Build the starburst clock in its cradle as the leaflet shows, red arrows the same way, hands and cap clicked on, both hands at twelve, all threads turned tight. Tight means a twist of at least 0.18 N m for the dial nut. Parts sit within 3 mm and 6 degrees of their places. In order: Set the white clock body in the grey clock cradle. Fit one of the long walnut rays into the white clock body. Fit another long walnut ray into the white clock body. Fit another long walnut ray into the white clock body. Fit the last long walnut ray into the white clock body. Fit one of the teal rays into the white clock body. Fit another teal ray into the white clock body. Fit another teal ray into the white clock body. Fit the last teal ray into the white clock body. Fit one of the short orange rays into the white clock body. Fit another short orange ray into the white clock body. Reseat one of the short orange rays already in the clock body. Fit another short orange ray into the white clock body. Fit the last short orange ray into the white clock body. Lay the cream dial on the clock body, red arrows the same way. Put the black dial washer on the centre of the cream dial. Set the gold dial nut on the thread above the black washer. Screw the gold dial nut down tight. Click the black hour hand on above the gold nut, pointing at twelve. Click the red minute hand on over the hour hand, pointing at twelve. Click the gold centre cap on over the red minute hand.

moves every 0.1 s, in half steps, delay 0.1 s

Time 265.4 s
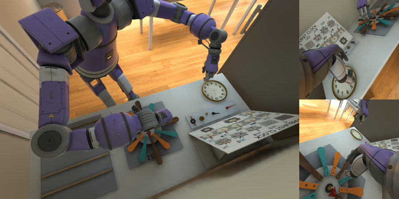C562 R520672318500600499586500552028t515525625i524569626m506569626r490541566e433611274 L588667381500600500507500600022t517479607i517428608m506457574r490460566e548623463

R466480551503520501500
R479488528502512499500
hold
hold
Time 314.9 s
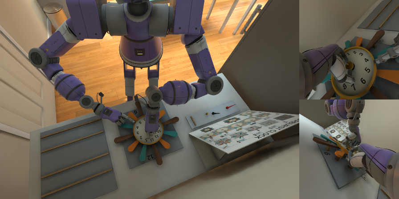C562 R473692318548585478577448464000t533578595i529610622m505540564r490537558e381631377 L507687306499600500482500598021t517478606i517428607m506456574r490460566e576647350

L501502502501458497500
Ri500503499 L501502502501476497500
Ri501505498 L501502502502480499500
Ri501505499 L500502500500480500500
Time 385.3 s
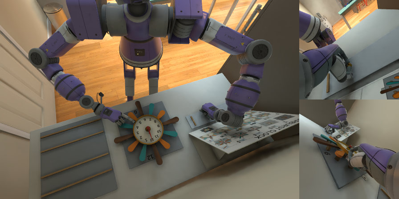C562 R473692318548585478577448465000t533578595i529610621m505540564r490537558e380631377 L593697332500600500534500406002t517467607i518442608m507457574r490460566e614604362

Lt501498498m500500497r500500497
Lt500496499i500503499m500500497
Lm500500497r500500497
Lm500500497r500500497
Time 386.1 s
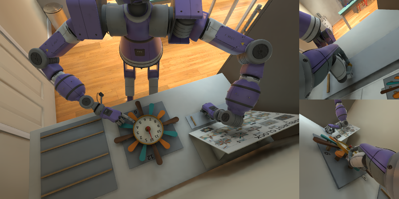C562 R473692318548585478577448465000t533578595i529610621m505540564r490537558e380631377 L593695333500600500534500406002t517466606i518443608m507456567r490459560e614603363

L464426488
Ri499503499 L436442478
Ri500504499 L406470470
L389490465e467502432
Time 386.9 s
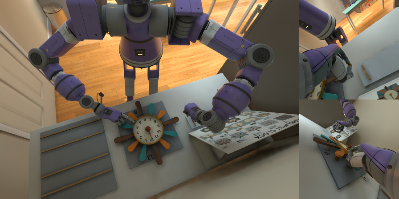C562 R473692318548585478577448465000t533578595i529610621m505540564r490537558e380631377 L557680322501600500534500406002t517466606i518443608m507456567r490459560e603602344

L384494464e429510429
L387494464e425506434
L388494466e419508440
L386494467e413510445
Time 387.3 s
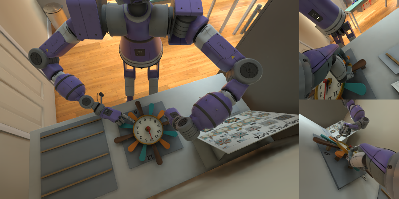C562 R473692318548585478577448465000t533578595i529610621m505540564r490537558e380631377 L531678314501600500534500406002t517466606i518443608m507456567r490459560e586605329

L388492466e409508452
L407498472e418508463
L434504479
L464506488
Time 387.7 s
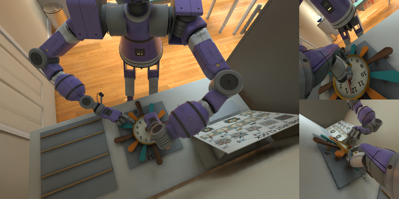C562 R473692318548585478577448465000t533578595i529610621m505540564r490537558e381631377 L508677307501600500534500406002t517466606i518443608m507456567r490459560e569607320

L487504493i501503498r500500499
hold
hold
hold
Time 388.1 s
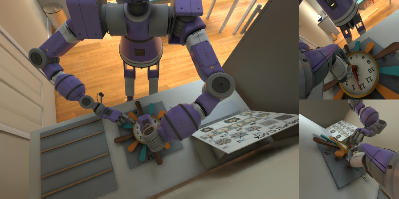C562 R473692318548585478577448465000t533578595i529610621m505540564r490537558e381631377 L505678306500600500534500406002t517466606i519443608m507456567r490459559e567607320

hold
L502502499
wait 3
L501502497
L499506498
L497510499
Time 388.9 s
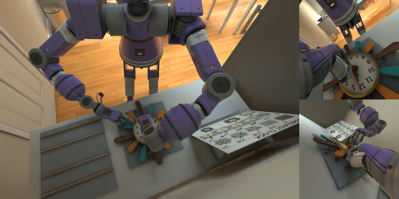C562 R473692318548585478577448465000t533578595i529610621m505540564r490537558e381631377 L505678306500600500534500406002t517466606i519443608m507456567r490459559e567607320

L499510498
L502510499
L502510499
L502508499
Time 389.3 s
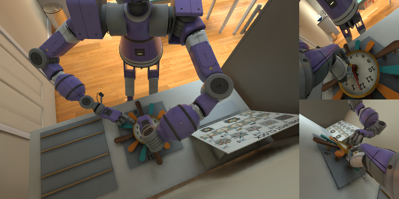C562 R473692318548585478577448465000t533578595i529610621m505540564r490537558e381631377 L504680307500600500534500406002t517466606i519443608m507456567r490459559e566609320

hold
Ri499505499
hold
hold
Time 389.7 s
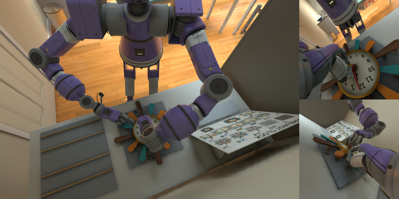C562 R473692318548585478577447465000t533578595i529610622m505540564r490537558e381631377 L504681307500600500534500406002t517466606i519443607m507456567r490459559e566609320

Ri500506498 Lt501491496i501508496r500500501
Ri500507497 Lt502483490i503515490
Ri500506497 Lt504475484i505522484m500499499r500499499
Lm500499498r500499498
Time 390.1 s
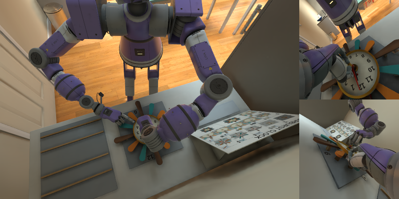C562 R473692318548585478577448465000t533578595i529610623m505540564r490537558e381631377 L504681307500600500534500406001t517465606i519443607m507456567r490459560e566609320

Lm500500497r500499497
Li506523483m500500497
Ri500507496 Lm500499498
Ri500507495 L504506498
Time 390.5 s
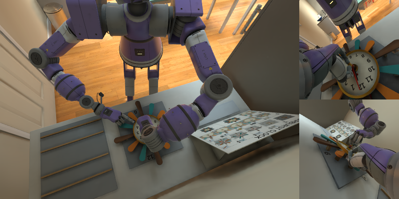C562 R473692318548585478577448465000t533578595i529609623m505540564r490537558e381631377 L504681306500600500534500406000t517465606i519444608m507456563r490457557e566609320

L503512496
L503516496
Ri500506495 L504520495
Ri500507496 L504524495
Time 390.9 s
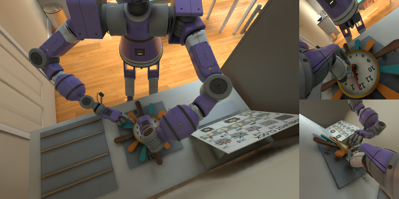C562 R473692318547585478577448464000t533578595i528611620m505540564r490537558e381631377 L504681306500600500534500406001t518465606i518443608m507455563r490457556e566609320

Ri501508496 L504528495
R506508494i501504499
R506510494 Li505523485r500499499
Ri501503500
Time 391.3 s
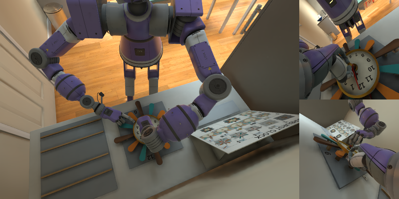C562 R473693318547585478578448464000t533578595i528611618m505540564r490537558e381631377 L504681306500600500534500406001t518465605i519443607m507455563r490457556e566610320

hold
Ri501503501
Ri500503500 L505518497
Ri500503500 L505510497
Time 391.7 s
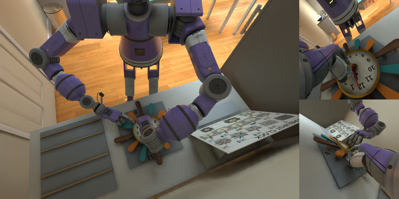C562 R473692318548585478577448464000t533578595i529611620m505540564r490537558e381632377 L504681306500600500534500406001t518465605i519443607m507455563r490456556e566610320

Ri500502499 L504502498
Ri500502500 L504496498
L504496498
Lt503476482i505522482
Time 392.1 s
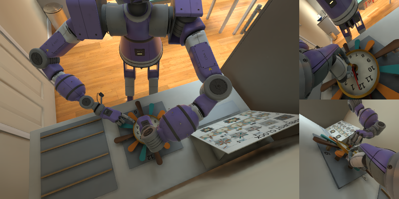C562 R473692318548585478577447465000t533578595i530610621m505540564r490537558e381632377 L504681306500600500534500406001t517465607i519444608m507455563r490456556e566609320

R508512498i499503499
Ri499503499
R506512499
hold
Ri499503499
hold
L502500499
Ri499503499
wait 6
Lt504477484i505522482
Lt501488493i502512492
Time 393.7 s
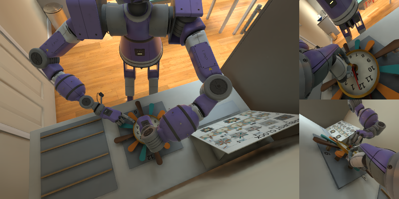C562 R473692318548585478577447465000t533578595i529610621m505540564r490537558e381631377 L504681306500600500534500406001t517465607i519443609m507455563r490456556e566609320

L502498499t500501500i500501500
L504498500i499499500
R507510496i498503499 Lt500502500i497498500
Lt500502499i499497499
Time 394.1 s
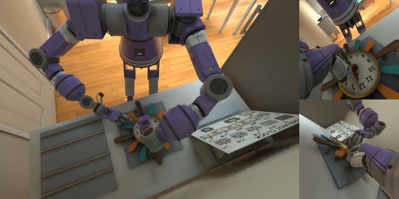C562 R473692318548585478577447465000t533578595i529610621m505540564r490537558e381631377 L504680306500600500534500406003t517467607i519442609m507455563r490456556e566609320

Lt500503499i499497499
Lt500509500i498491499m500501505r500502504
Lt499512500i498487499m500502507r500501505
Lt498514501i498484499m500502507r500501505
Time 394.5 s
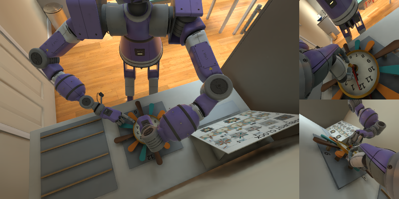C562 R473692318548585478577447465000t533578595i529610621m505540564r490537558e381631377 L504680306500600500534500406016t517475607i517433608m507456567r490458559e566609320

Lt498512503i498486503m499500506r500501505
Lm499500504r500501505
Ri499504499 Lm500500503r500501504
Lr500501503
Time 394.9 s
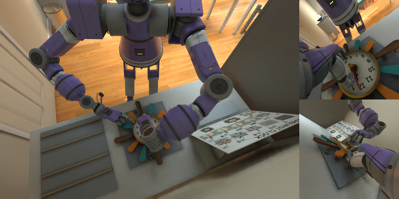C562 R473692318548585478577447465000t533578595i529610621m505540564r490537558e381631377 L504680306500600500534500406034t515487609i515420611m506457573r490459565e566609320

Lm500500501
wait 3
L502500499
R500502500i499505498 L502484495
R488486507 L501460490
